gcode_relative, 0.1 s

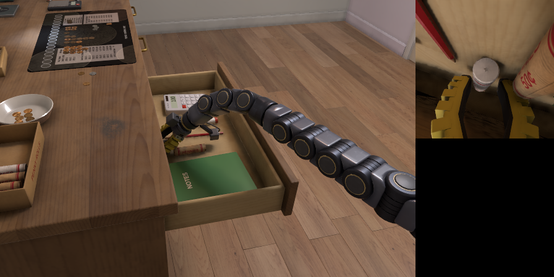R 678 244 654, 46 54 -70, -87 43 -25, 31. Camera -6 536 1221, 68 -43 -60, -52 -85 2

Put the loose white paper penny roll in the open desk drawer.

G91 G1 X-2.7 Y-4.0 Z6.4 A0.3 B0.4 C0.0 S29.6
